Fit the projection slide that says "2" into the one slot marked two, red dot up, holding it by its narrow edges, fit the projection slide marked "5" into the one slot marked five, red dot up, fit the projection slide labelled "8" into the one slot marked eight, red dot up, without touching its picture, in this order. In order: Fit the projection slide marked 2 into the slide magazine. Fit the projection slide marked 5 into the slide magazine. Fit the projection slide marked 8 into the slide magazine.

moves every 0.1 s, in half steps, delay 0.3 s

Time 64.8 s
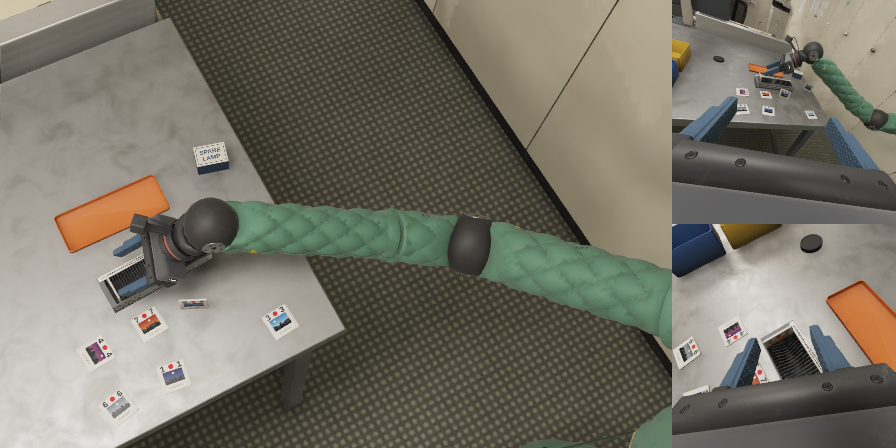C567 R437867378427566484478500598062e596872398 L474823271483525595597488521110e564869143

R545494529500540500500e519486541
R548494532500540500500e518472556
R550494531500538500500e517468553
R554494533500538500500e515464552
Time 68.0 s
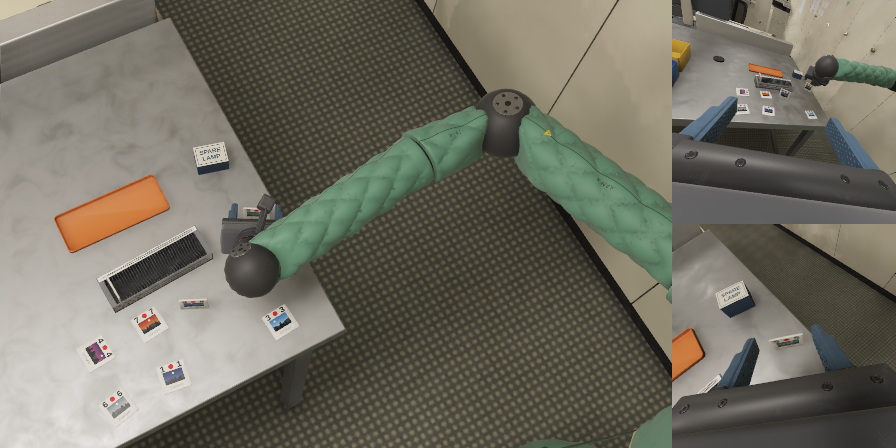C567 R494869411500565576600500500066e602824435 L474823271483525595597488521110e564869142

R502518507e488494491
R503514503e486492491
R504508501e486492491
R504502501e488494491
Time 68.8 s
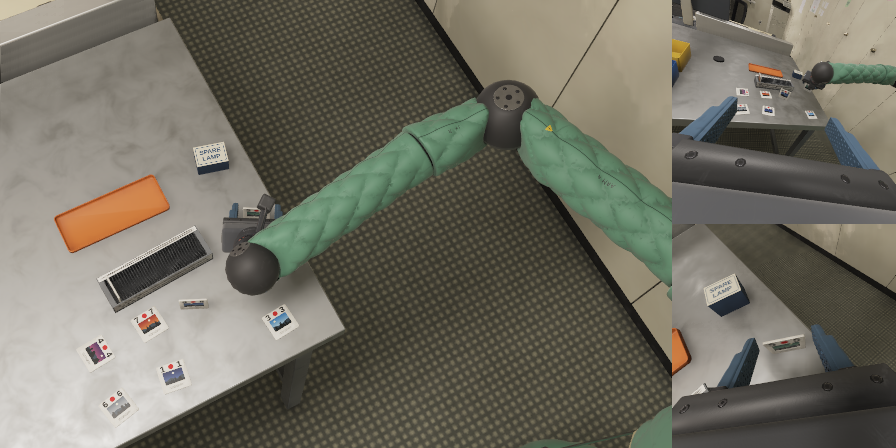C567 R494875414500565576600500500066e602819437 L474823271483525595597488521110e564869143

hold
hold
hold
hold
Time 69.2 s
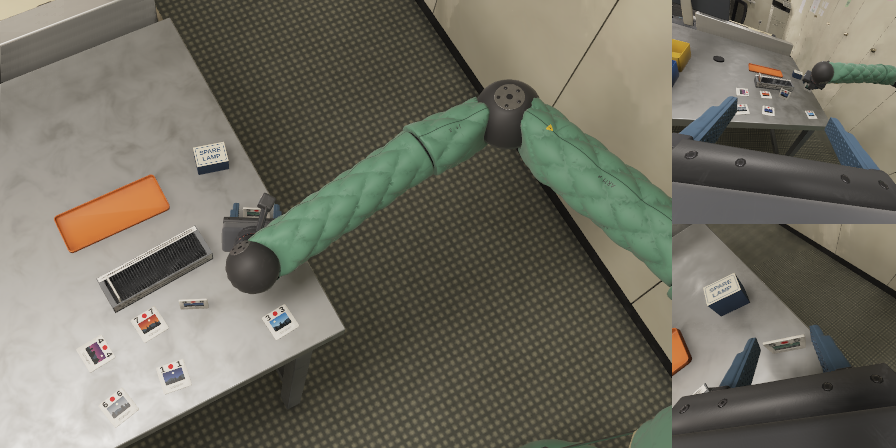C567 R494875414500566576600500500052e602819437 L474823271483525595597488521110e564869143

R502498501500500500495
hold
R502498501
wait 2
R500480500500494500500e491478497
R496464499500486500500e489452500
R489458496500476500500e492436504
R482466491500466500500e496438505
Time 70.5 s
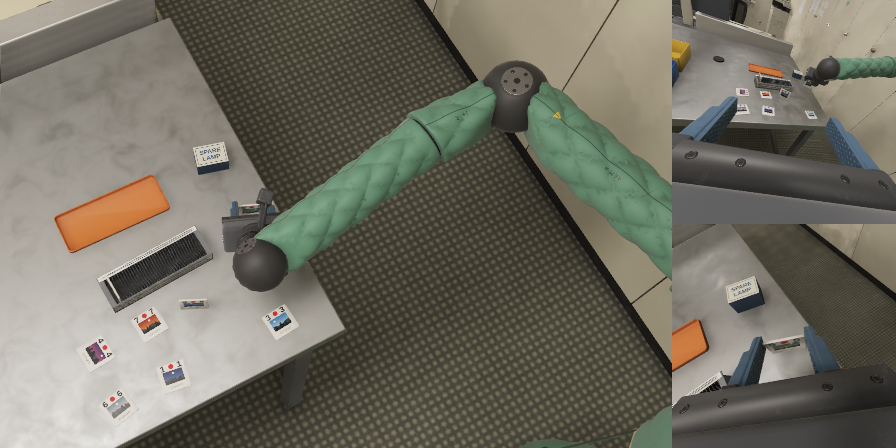C567 R491869413488565575599499516049e603806439 L474823271483525595597488521110e564869142

R463488478500460500500
R461486477499462502500
R460488477499462502500
R458488474500460500500
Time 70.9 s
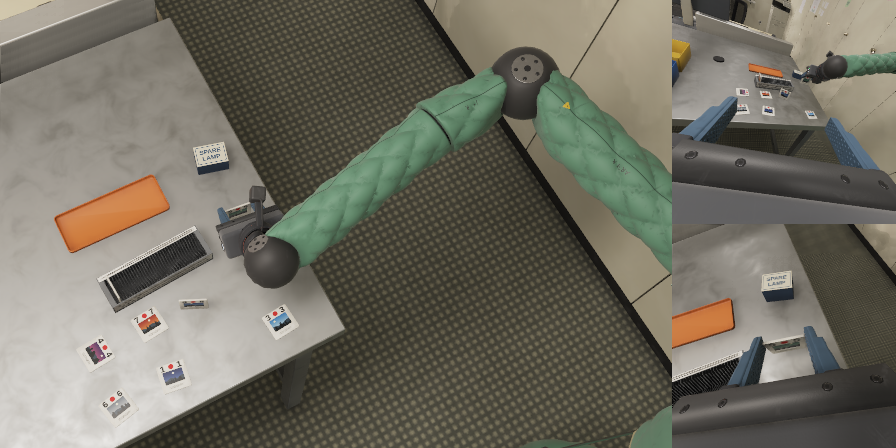C567 R485865410468565569591499542049e605801441 L474823271483525595597488521110e564869143

R455490473500460500500
R453490472499462502500e490498492
R452492469499462502500e485496488
R450494467500460500500
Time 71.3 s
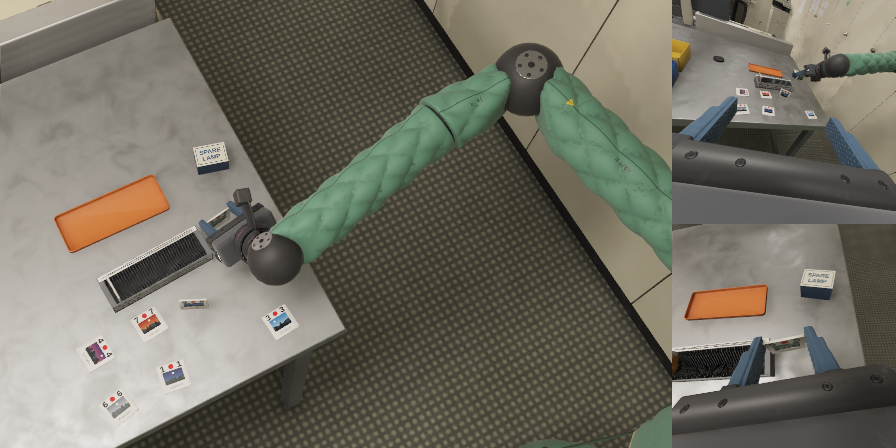C567 R476863404451565557575499566049e606800442 L474823271483525595597488521110e564869143

R449496466498460499500
R447496465497460501500
R449494466499460502500
R452496468500462500500
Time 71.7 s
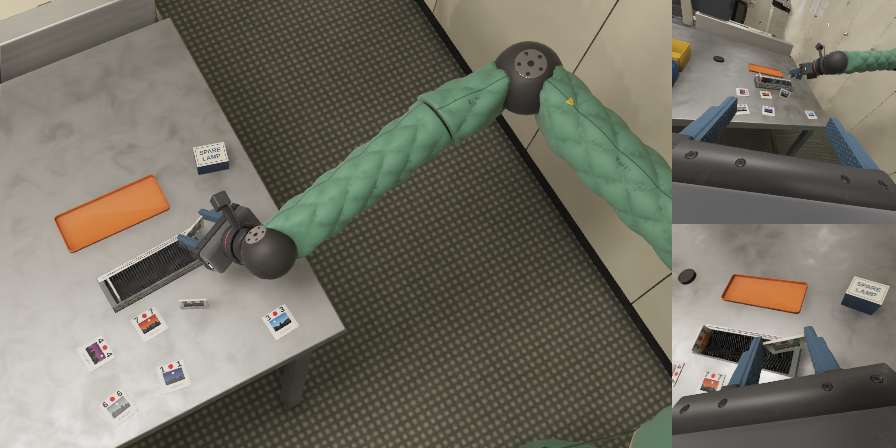C567 R465862398437565542555499584049e605798441 L474823271483525595597488521110e564869142

R455496466498462499500
R459496468498462499500
R462498471499460502500
R465498472499460502500
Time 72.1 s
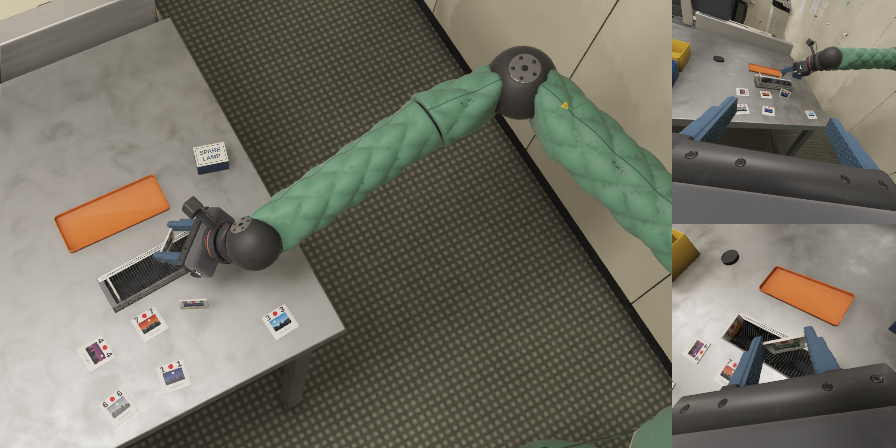C567 R454862391428566522529499596049e602798439 L474823271483525595597488521110e564869142

R467500475500462500500
R468498476498462499500
R473500475498462499500
R478500479500462500500
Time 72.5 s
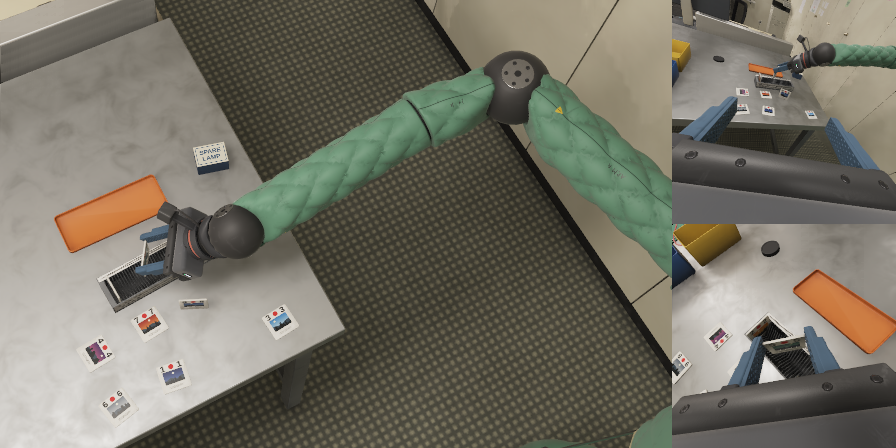C567 R445862384425566501501499600049e599798437 L474823271483525595597488521110e564869142

R482500480499462502500
R483502481499460502500
R489504483500462500500
R495506485500464500500
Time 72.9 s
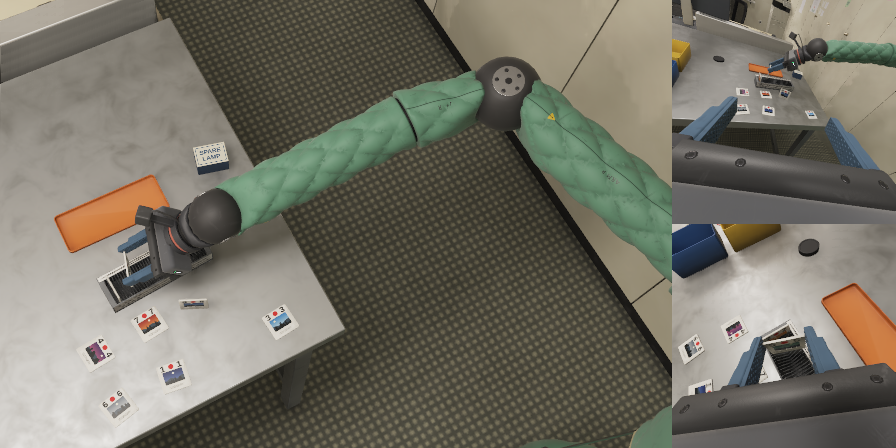C567 R438863379428566481474500597049e595797433 L474823271483525595597488521110e564869142

R501510492499476502500
R503512497
hold
hold
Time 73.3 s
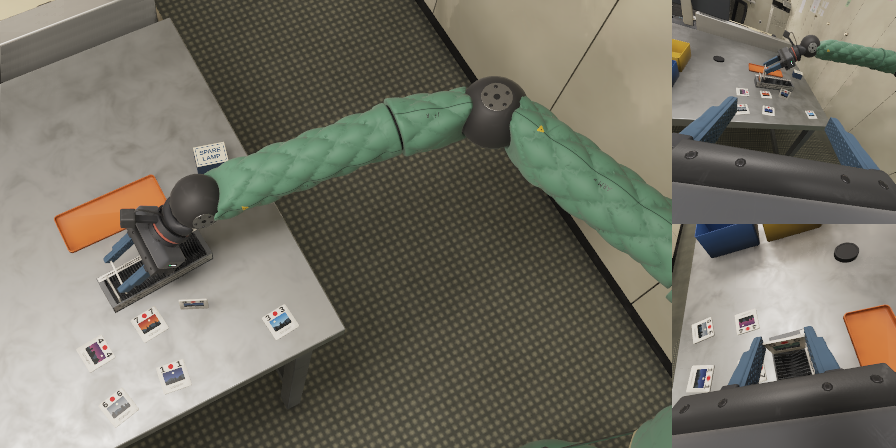C567 R435864376435566462449500586049e593808430 L474823271483525595597488521110e564869142

hold
hold
R504500501
R504502501
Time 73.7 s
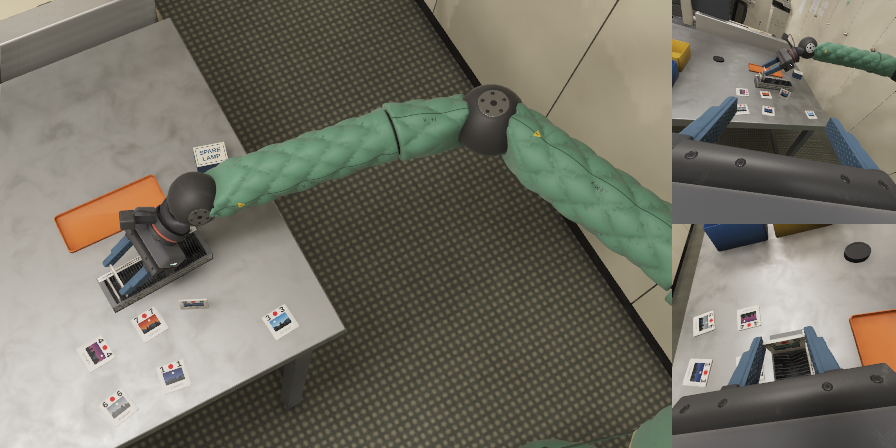C567 R435866375437566459445500584049e593811429 L474823271483525595597488521110e565869142

R504502501
R504502500
R504506500
R502508501
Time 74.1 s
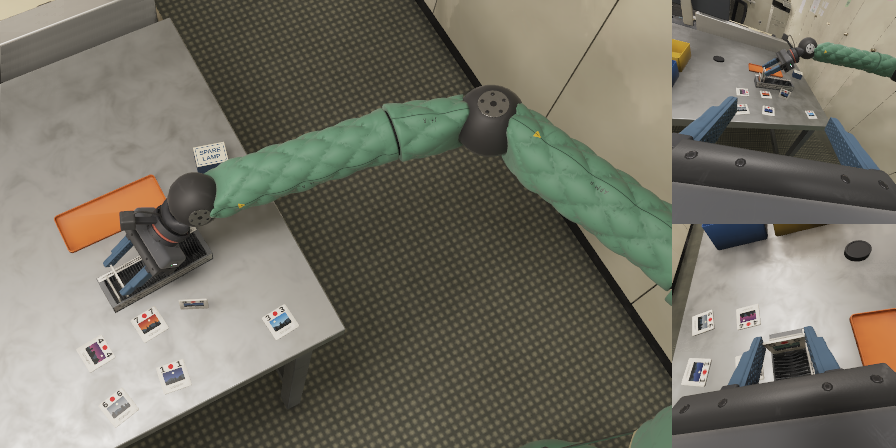C567 R435867375437566459445500584049e593812429 L474823271483525595597488521110e565869142

R502504501
hold
hold
hold
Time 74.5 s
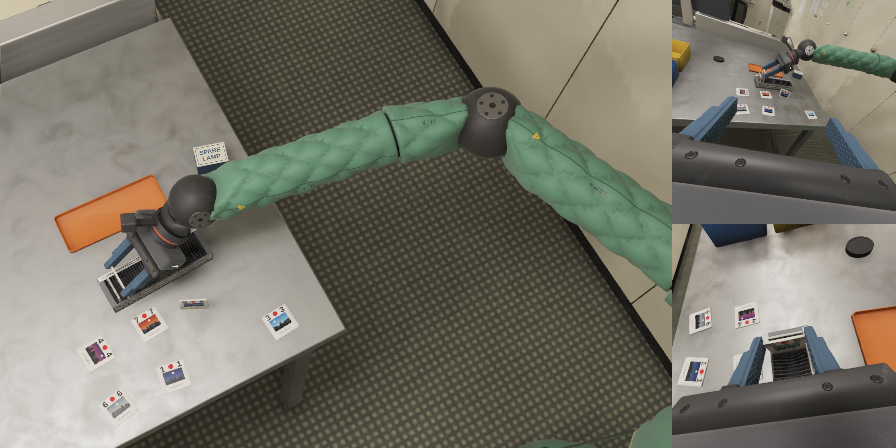C567 R435869375437566459445500584049e592813429 L474823271483525595597488521110e565869142

hold
hold
R504494501
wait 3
R503506499
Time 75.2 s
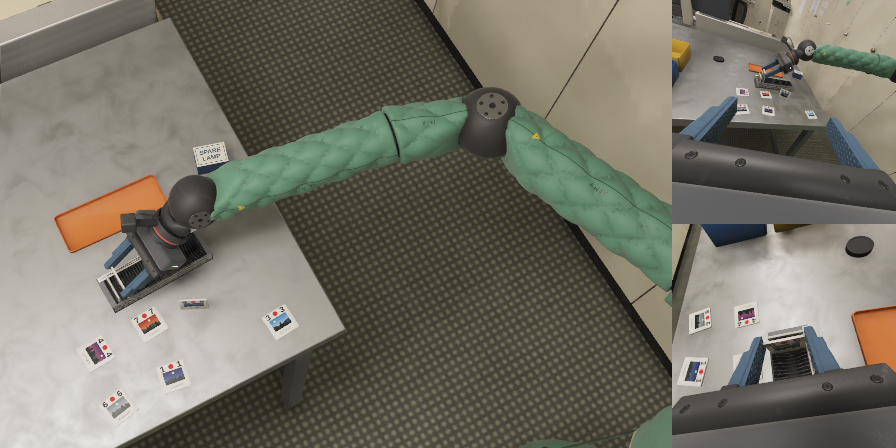C567 R435869375437566459445500584049e593813429 L474823271483525595597488521110e565869142

R503518499
R504522501
R504518501
R504512501
R504508501
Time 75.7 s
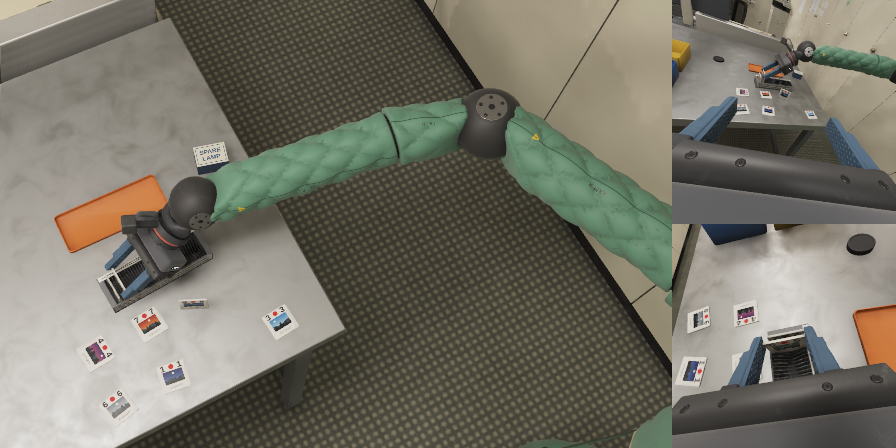C567 R435870375437566459445500584049e592814428 L474823271483525595597488521110e565869142

R504502501
R504500501500500500513
hold
hold
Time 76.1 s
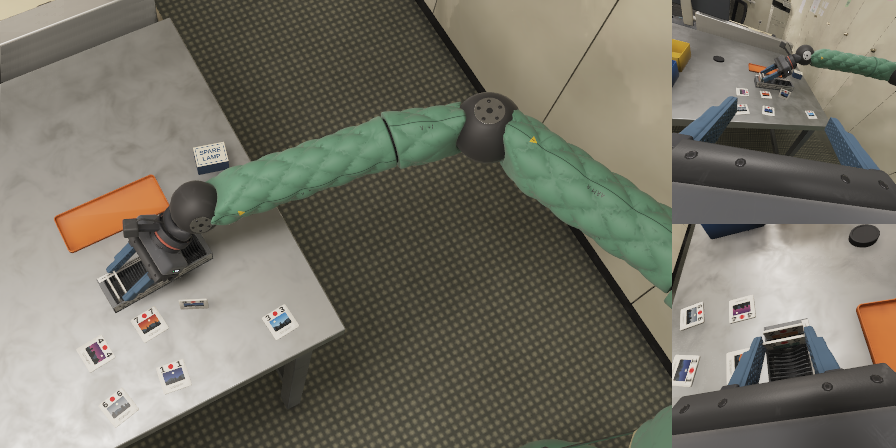C567 R435874375437566459445500584049e592816428 L474823271483525595597488521110e565869142

hold
hold
hold
R504474500500496500500
R507454498501490498500
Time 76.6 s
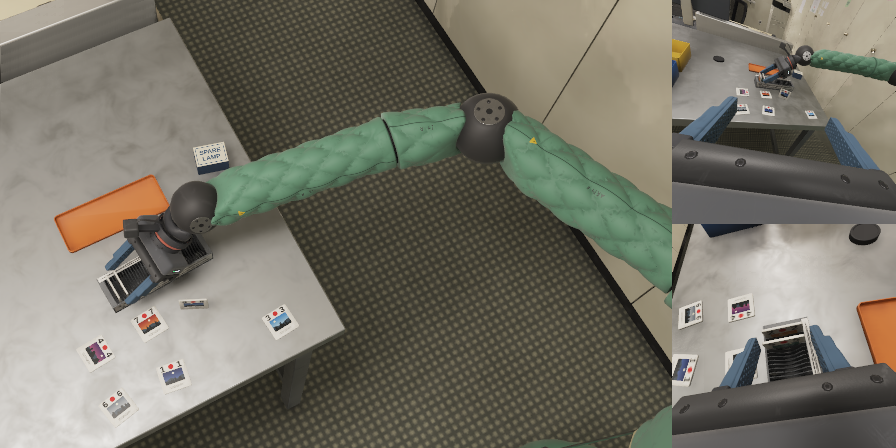C567 R435875375437566459445500584062e592816428 L474823271483525595597488521110e565869142

R516450497501478498500
R527464495501468498504
R536480494501462498500
R541484492503458497500
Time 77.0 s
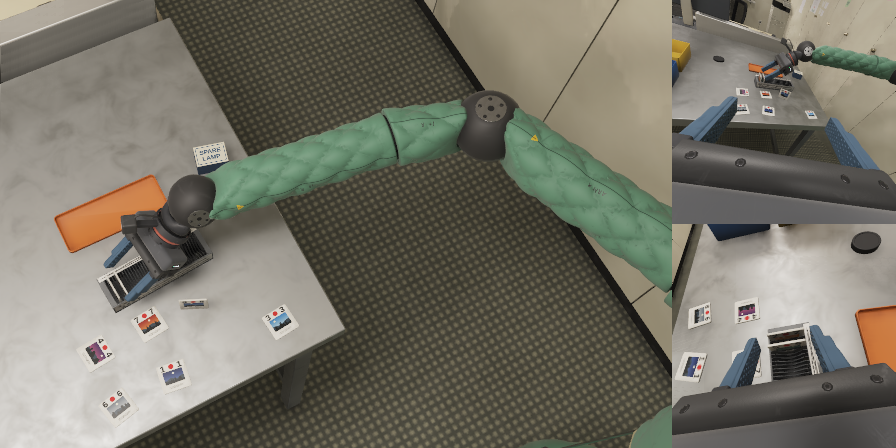C567 R436869375439566456441500581062e593815428 L474823271483525595597488521110e565869142

R550488493503458497500
R556490493503458497500
R562496495503460499500
R562496495503460499500
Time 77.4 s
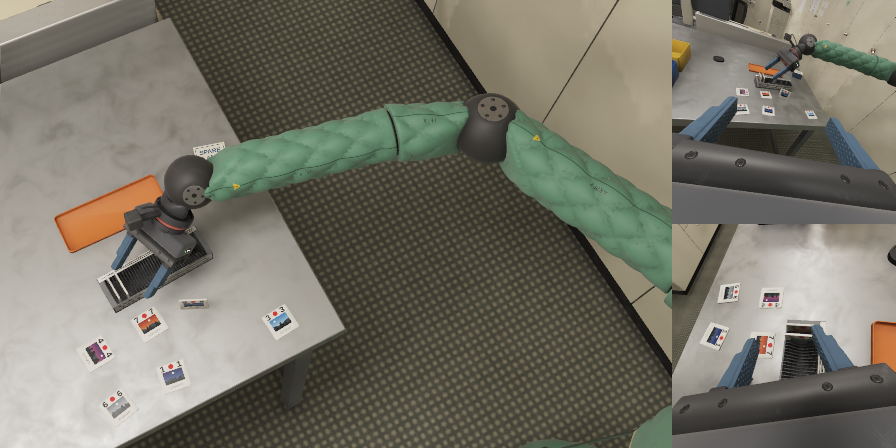C567 R443866374455568443421500561066e593817429 L474823271483525595597488521110e565869142

R561498497503460497500e489502490
R555500497503460497500
R549502499503460499500
R545504499503458499500
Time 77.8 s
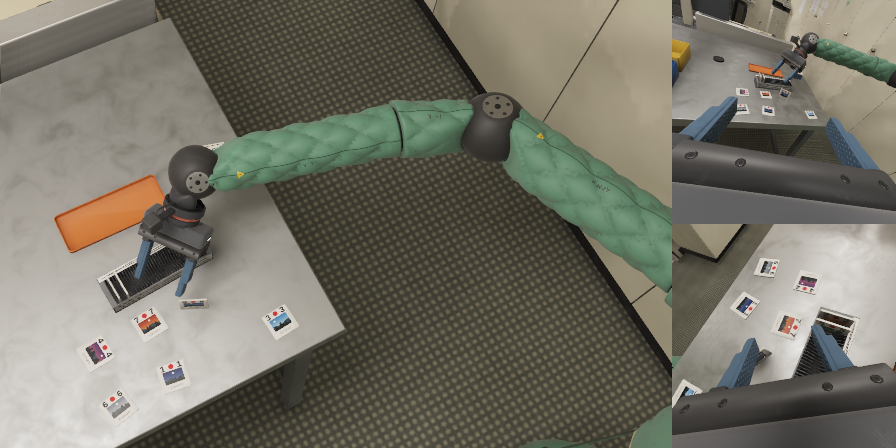C567 R455865372474570434407500536066e595819430 L474823271483525595597488521110e565869142

R539506499504458500500
R530508498504462500500
R517506500503476499500
hold
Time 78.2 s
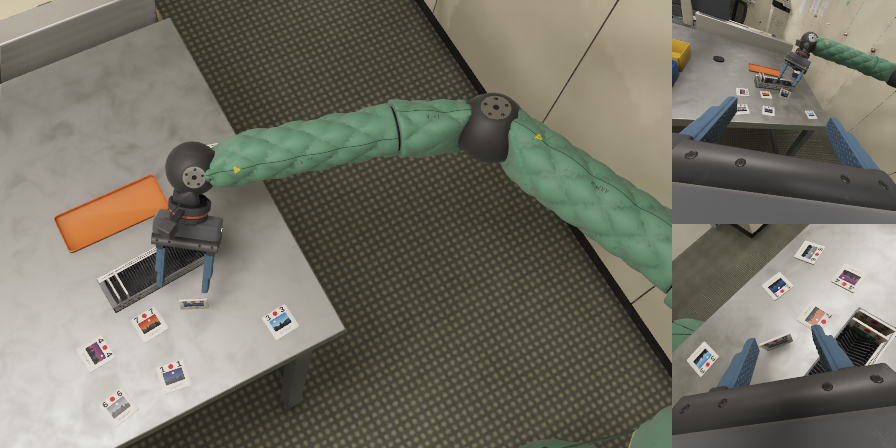C567 R465866372494572430400500508066e595819430 L474823271483525595597488521110e564869142

R504498501
hold
hold
hold
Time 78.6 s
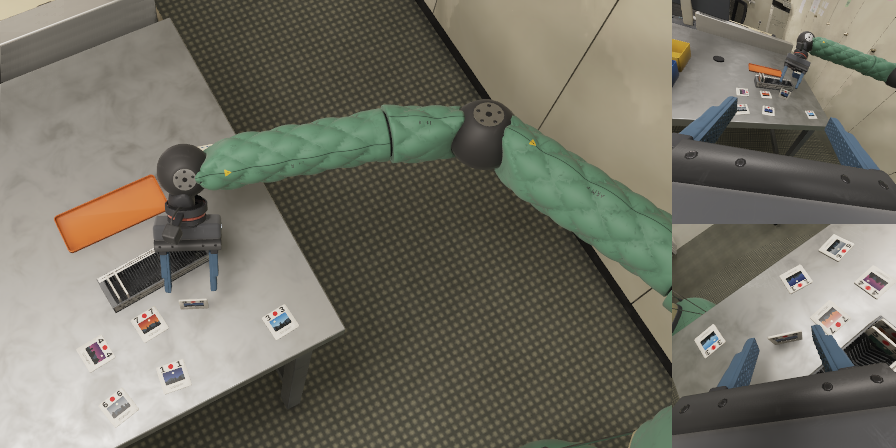C567 R468868372505573432400500494066e592819427 L474823271483525595597488521110e564869142

R502498501
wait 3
R504504495
R504514489502498501500
R503520486
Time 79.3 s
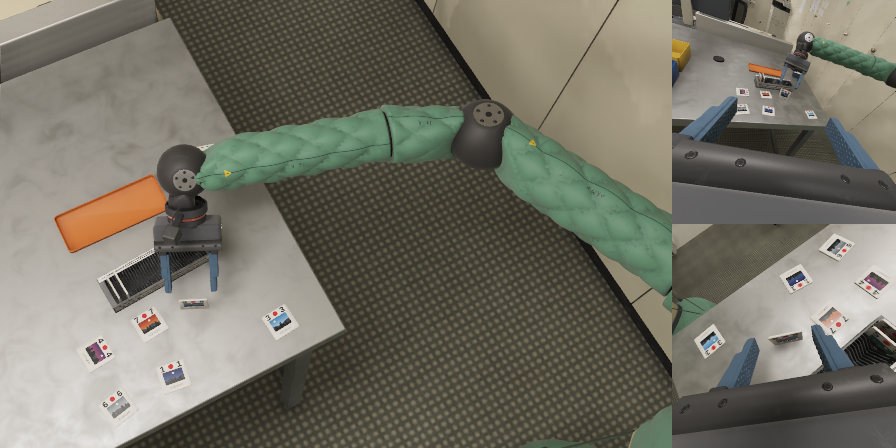C567 R468868371505573432400500494066e591819427 L474823271483525595597488521110e564869142

R502518488
R503518491
R505518493
R505514498
